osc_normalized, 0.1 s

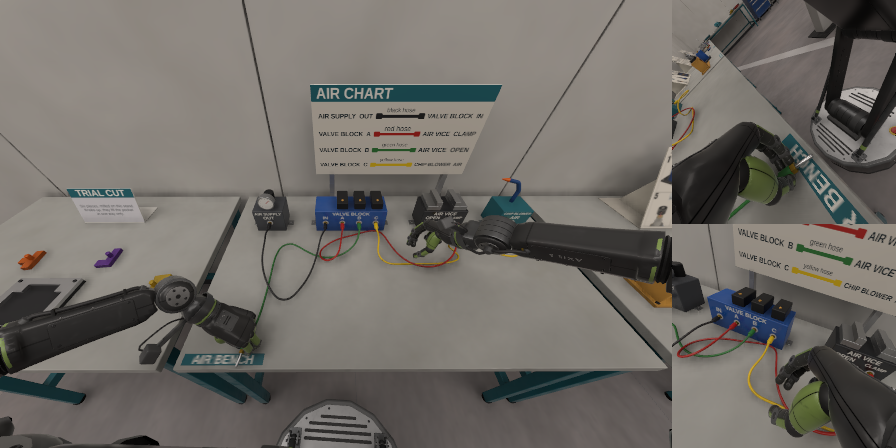R 530 -203 119, -3 42 -91, 100 8 1, 28, tips 15 25 124, 24 68 125, 7 68 125, -10 40 66, -22 39 59. L 276 246 15, 0 4 -100, 17 98 4, 9, tips 15 -35 124, 23 -59 125, 6 -58 125, -10 -41 57, -22 -42 52. Base. Camera 104 4 629, 71 4 -70, 5 -100 0

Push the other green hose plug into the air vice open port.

[0.000, 0.000, 0.000, 0.000, 0.000, 0.000, 0.43, 0.000, 0.000, 0.000, 0.000, 0.000, 0.000, 0.000, 0.000, 0.000, 0.000, 0.000, 0.000, 0.000, 0.000, 0.000, 0.002, -0.002, 0.048, 0.011, 0.055, 0.007, 1.00, 0.000, 0.000, 0.000, 0.000, 0.000, 0.000, 0.000, 0.000, 0.000, 0.000, 0.000, 0.000, 0.000, 0.000, 0.000, 0.000, 0.000, 0.000]
